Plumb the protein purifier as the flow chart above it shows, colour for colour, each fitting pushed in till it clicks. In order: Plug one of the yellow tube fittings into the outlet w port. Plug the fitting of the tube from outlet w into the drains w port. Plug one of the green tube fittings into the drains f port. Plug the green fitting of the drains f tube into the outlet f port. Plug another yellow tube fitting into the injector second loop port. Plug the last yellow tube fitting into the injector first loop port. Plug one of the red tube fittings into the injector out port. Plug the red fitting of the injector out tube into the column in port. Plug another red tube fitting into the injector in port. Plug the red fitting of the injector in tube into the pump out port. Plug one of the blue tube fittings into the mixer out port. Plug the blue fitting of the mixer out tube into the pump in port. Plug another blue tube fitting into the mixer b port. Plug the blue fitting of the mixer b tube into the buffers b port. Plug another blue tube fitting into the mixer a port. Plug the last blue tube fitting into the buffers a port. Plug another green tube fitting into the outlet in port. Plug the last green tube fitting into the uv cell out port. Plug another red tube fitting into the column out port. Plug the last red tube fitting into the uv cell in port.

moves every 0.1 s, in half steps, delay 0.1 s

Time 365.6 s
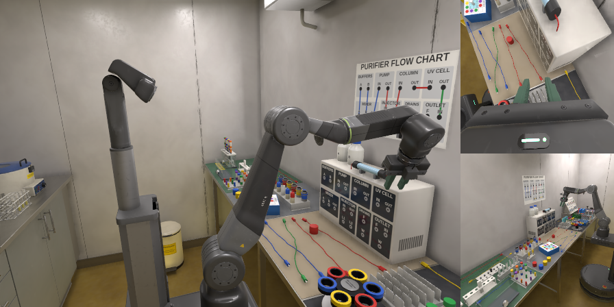C514 R633588462503587550600501493032e536525432

R585590524
R585590524
R587588522
R585588522
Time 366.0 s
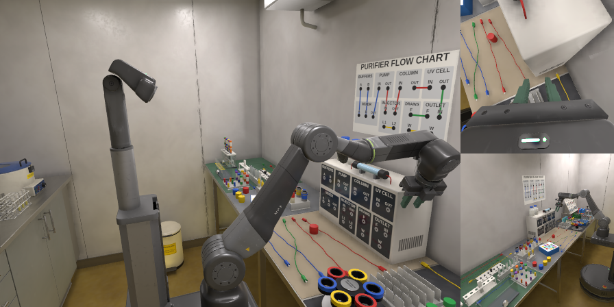C514 R652608467503587550600501493032e556538436

R583590521
R579590522
R566592518
R548594513
